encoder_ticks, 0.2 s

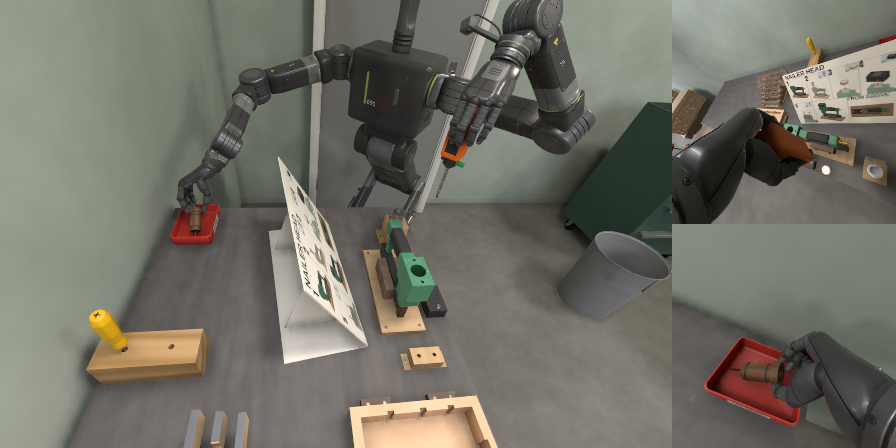R joints 79 34 -90 66 -138 58 -75, 692 -267 54, 28 24 -93, 66 -75 0, 28, tips 14 24 124, 21 70 126, 4 64 124, -13 61 121, -28 63 109. L joints 103 67 -53 106 86 -103 31, 422 347 417, -1 0 -100, -100 9 1, 36, tips 15 -21 124, 20 -71 125, 5 -72 125, -12 -65 122, -28 -68 109. Torso joints 286. Base. Camera 1054 451 675, -64 -38 -67, -57 81 8
2944,2432,1019,2796,476,2712,1197,28,14,24,124,21,70,126,4,64,124,-13,61,121,-28,63,109,3223,2814,1444,3251,3031,876,2398,36,15,-21,124,20,-71,125,5,-72,125,-12,-65,122,-28,-68,109,286,0,0,2048

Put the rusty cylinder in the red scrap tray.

2941,2431,1016,2796,472,2713,1198,13,15,29,123,21,64,125,4,64,125,-13,61,121,-28,63,109,3224,2813,1445,3250,3031,874,2398,20,18,-61,109,20,-45,116,5,-57,120,-12,-65,122,-28,-68,109,286,0,0,2048
